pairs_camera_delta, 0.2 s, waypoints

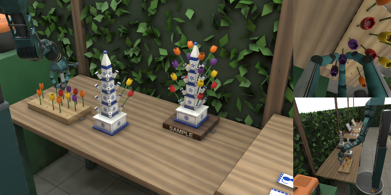R -444 -61 1739, 1 89 45, -59 37 -72, 19, tips 0 -17 152, 17 10 152, -15 9 152. Base. Camera 836, -1 -89 -45

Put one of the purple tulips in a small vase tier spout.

position x=+0 y=-5 z=-2 grip=-15 thumb thumb_x=+0 thumb_y=+7 thumb_z=-4 index index_x=-11 index_y=-7 index_z=-6 middle middle_x=+11 middle_y=-6 middle_z=-6 | base forward=+0 left=+0 turn_left=+0.0
